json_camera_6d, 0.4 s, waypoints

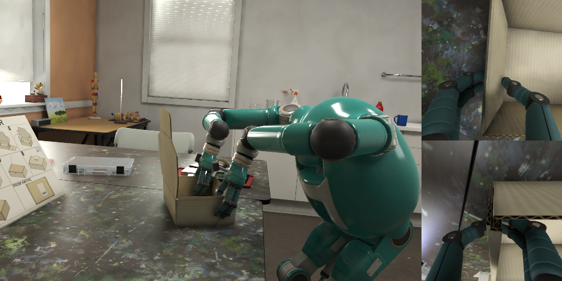R -55 181 1282, -36 93 8, 30 20 -93, 7, tips 0 -8 142, 12 16 144, -12 15 144. L 24 204 1048, -42 90 6, -29 -20 94, 27, tips 0 25 146, 12 -19 147, -12 -19 147. Base. Camera 1144, 6 -99 -15
{"right": {"position": [-0.055, 0.181, 1.282], "rotation": [0.883, 0.312, 0.350, 0.300, 0.198, -0.933], "gripper": 0.007, "thumb": [0.000, -0.008, 0.142], "index": [0.012, 0.016, 0.144], "middle": [-0.012, 0.015, 0.144]}, "left": {"position": [0.024, 0.204, 1.048], "rotation": [-0.859, -0.381, -0.342, -0.286, -0.196, 0.938], "gripper": 0.027, "thumb": [0.000, 0.025, 0.146], "index": [0.012, -0.019, 0.147], "middle": [-0.012, -0.019, 0.147]}, "base": [0.000, 0.000, 0.000]}

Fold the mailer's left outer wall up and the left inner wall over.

{"right": {"position": [-0.054, 0.161, 1.279], "rotation": [0.885, 0.306, 0.350, 0.302, 0.195, -0.933], "gripper": 0.026, "thumb": [0.000, -0.022, 0.144], "index": [0.012, 0.023, 0.146], "middle": [-0.012, 0.022, 0.146]}, "left": {"position": [0.023, 0.210, 1.047], "rotation": [-0.860, -0.378, -0.343, -0.303, -0.162, 0.939], "gripper": 0.001, "thumb": [0.000, 0.006, 0.139], "index": [0.012, -0.006, 0.142], "middle": [-0.012, -0.006, 0.142]}, "base": [0.000, -0.001, 0.000]}
